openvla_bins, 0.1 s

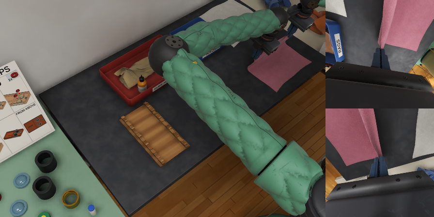R 563 -331 1486, -9 49 87, -62 -71 34, 3. L 385 -219 1384, -9 49 87, 62 71 -33, 2. Base. Camera 1091, 0 -59 -81

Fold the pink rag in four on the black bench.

132 131 127 131 126 129 10 132 132 126 131 126 129 7 128 128 128
